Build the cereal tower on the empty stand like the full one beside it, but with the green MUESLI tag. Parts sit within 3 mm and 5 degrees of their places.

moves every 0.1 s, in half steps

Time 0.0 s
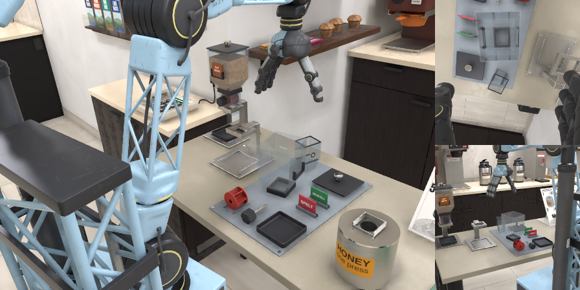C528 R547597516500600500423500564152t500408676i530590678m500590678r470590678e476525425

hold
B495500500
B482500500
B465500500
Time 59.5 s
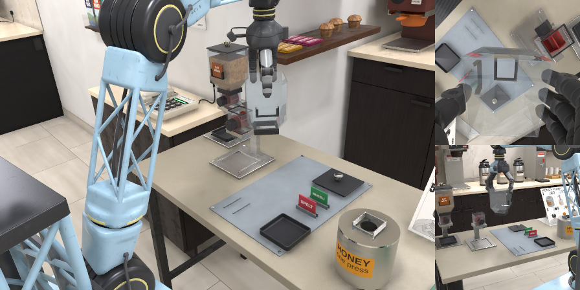C528 R528588515501600500506500600099t500435676i530557678m500557678r470557678e468528417

R475460541500538500500e513512526
R475462543502540502500
R474464545502540500500
R472468549500538500500
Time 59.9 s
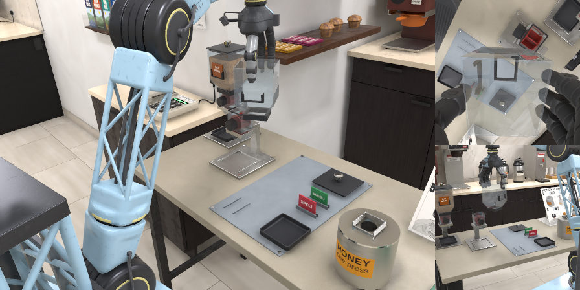C528 R523580523500600500534499594099t500435676i530557678m500557678r470557678e470531423

R469470555500538500500
R469474557500540500500
R467480560502540500500
R466494562502536500500
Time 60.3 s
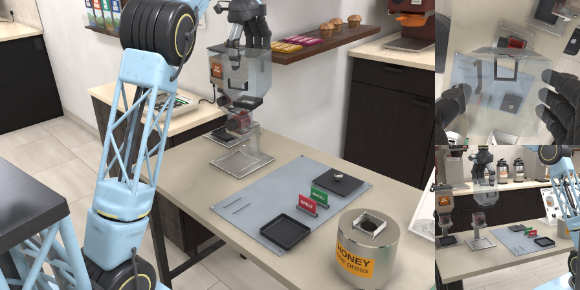C528 R517575535501600500559500581099t500435676i530557678m500557678r470557678e471535433

R471506559500534500500
R477522542500528500500
R487530525500522500500
R495520507502512500500
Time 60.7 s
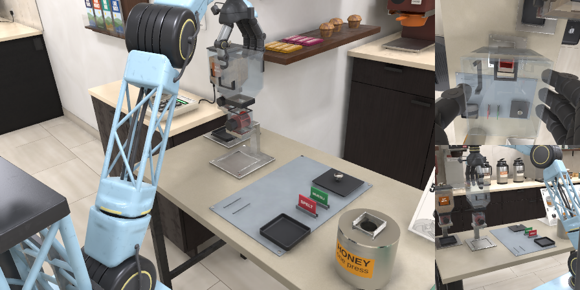C528 R512579544501600499574500567099t500435676i530557678m500557678r470557678e471538440

hold
hold
hold
hold
R500502500
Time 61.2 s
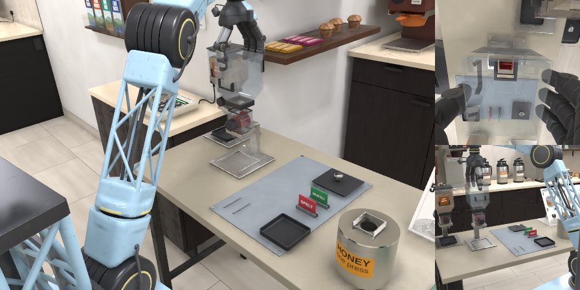C528 R512580545501600500575499566099t500435676i530557678m500557678r470557678e471538440

R500508500
R500512498
R500510498
R500508498
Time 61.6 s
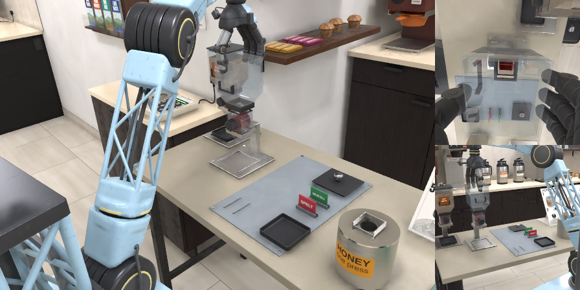C528 R512582544501600500575499566099t500435676i530557678m500557678r470557678e471537439

R500510500
R500512500
R500510500
R500510500
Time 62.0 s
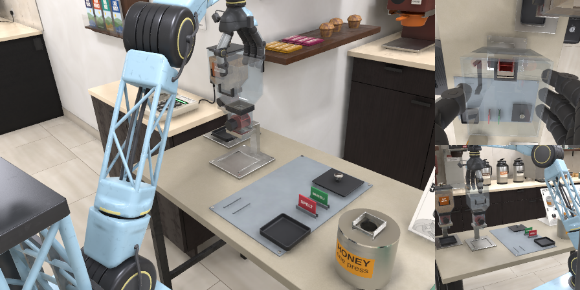C528 R512585545501600500575499566099t500435676i530557678m500557678r470557678e470537439

R500510498
R498510498
R498510498
R498510498
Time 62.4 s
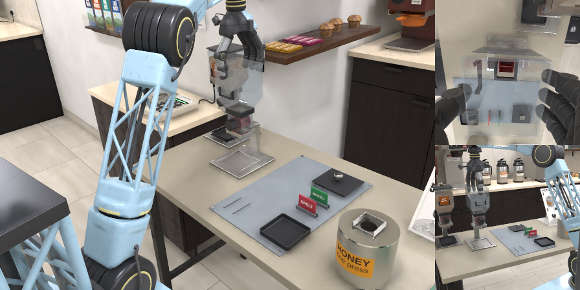C528 R511587544501600500575499566099t500435676i530557678m500557678r470557678e470537438

R500510498
R500506500
R500498500
hold
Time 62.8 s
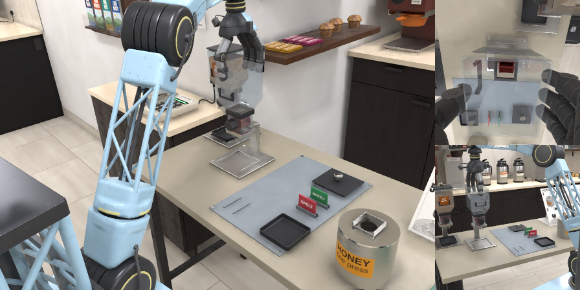C528 R511588544501600500575499566099t500435675i530557678m500557678r470557678e470537438

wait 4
R500500500t500517501i500494500m500490500r500494500
Rt500505503i500510502m500500502r500509502
Rt500488504i500533498m500516503r500532500
Rt500474501i500549491m500523502r500559484
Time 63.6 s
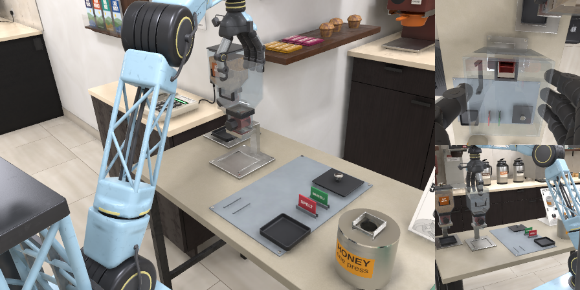C528 R511587544501600500575499566104t500435678i530568680m500562680r470567680e470537438

Rt500473498i500554480m500525499r500554480
Rt500481497i500537481r500530485
Rm500511498r500515489
Ri500509493r500508493
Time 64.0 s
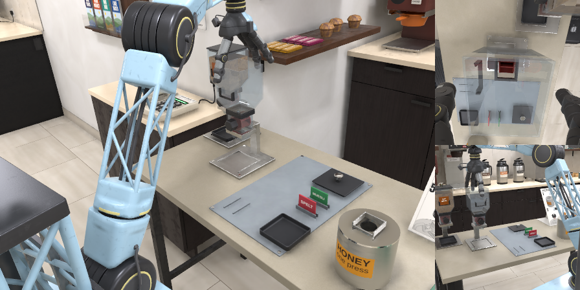C528 R511588544501600500575499566152t500409676i530621661m500587679r470618662e470537438

Rt500498499m500504499
R500490500t500502500m500497500
R500472500t500506500m500493500
R500456498t500509500m500490500
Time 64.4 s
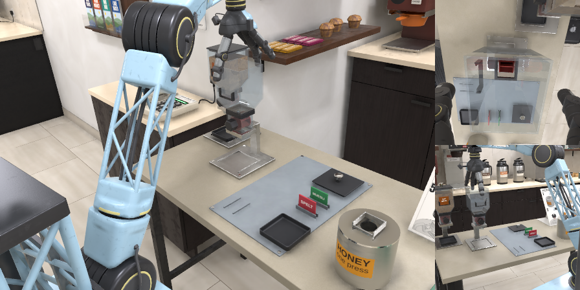C528 R511585544501600500575499566152t500410676i530625657m500586679r470625657e470537438

R500450498t500511499m500490499
R505454495t500510499m500490499
R512466483t500509499m500490499
R524482467t500507500m500490500
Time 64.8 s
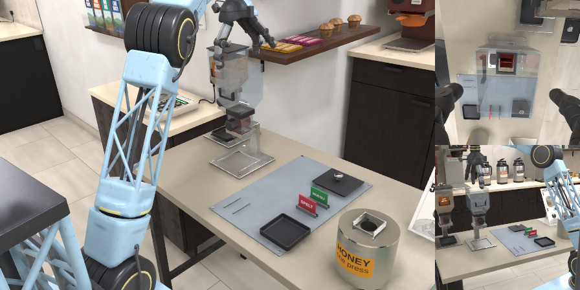C528 R512576543501600500575499566128t500422676i530625657m500573678r470625657e471537439

R538502450t500507500m500489500
R551522440t500507500m500489500
R562542433t500507500m500488500
R569552432t500508500m500488500
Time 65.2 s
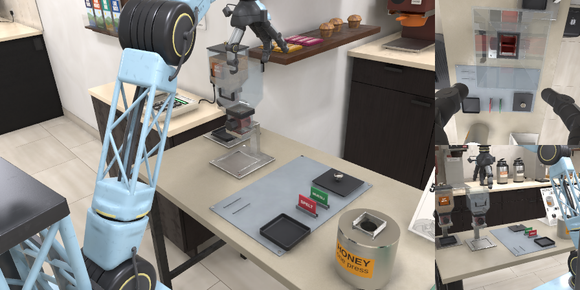C528 R522580531501600501575499566107t500430676i530625657m500560678r470625657e471534430

R570560434t500508500m500488500
R570566440t500509500m500488500
R569570444t500509500m500488500
R572572450t500509500m500495500
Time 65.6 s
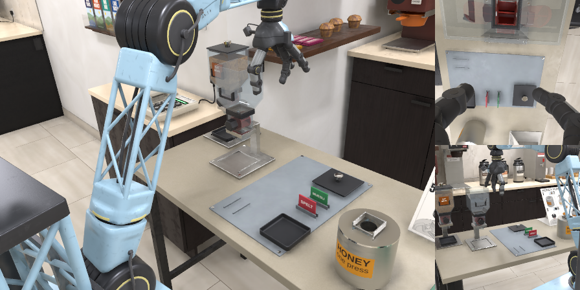C528 R536594519500600501575499566085t500439676i530625657m500546678r470625657e472532423

R572574454t500509500m500495500
R569576458t500510500m500497500
R569580460t500509500
R571580464t500510500
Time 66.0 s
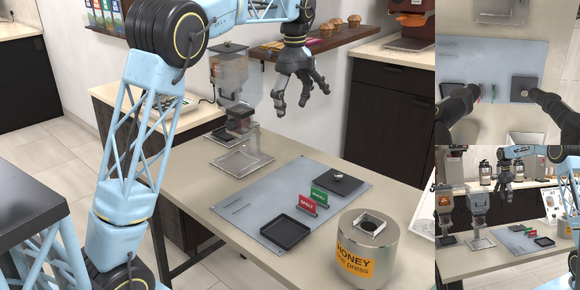C528 R551609510500600500575500566070t500449676i530625657m500542678r470625657e477533422

R570580466t500501500m500496500r500500501
R570582470t500506499i500498502m500487498r500496504
R570586474t500502500i500500499m500499500r500499500
R569586478500500500500t500501500
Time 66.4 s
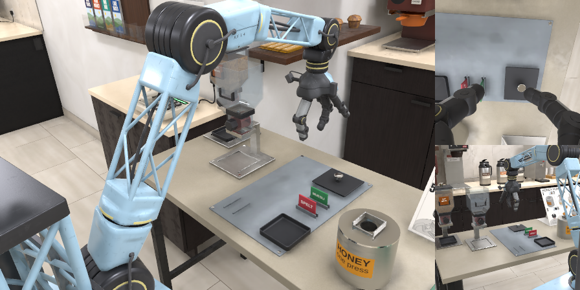C528 R566627504500600500575500566057t500454676i530624658m500534677r470623659e486537424

R569586480t500503500i500501499m500507501r500502498
R564586483i500505496r500505496
R560586487i500505496r500505496e555534513
R549580492i500502498
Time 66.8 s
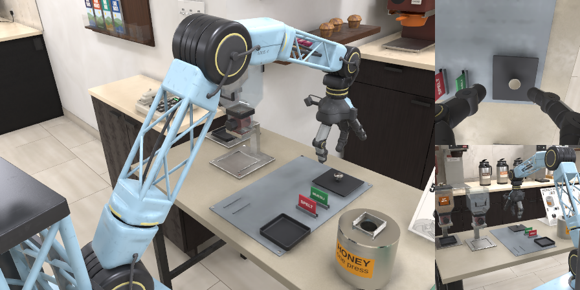C528 R579644501499600500575500566061t500456676i530625657m500540678r470624658e497544427

R537566492
R520544498500500498500i500500499
R508520499
Ri500504496
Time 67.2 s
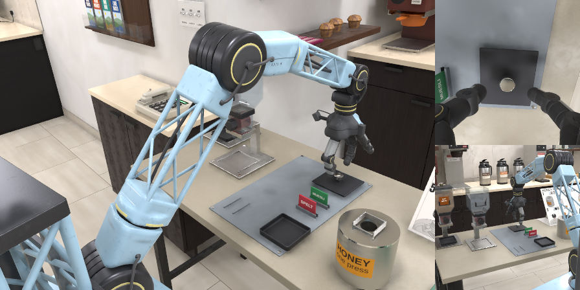C528 R584655500500600500575500566061t500457676i530621660m500540678r470623658e502548429

hold
Ri500505496
R500506500t500503500m500497500
R500516500t500507500i500503497m500493500
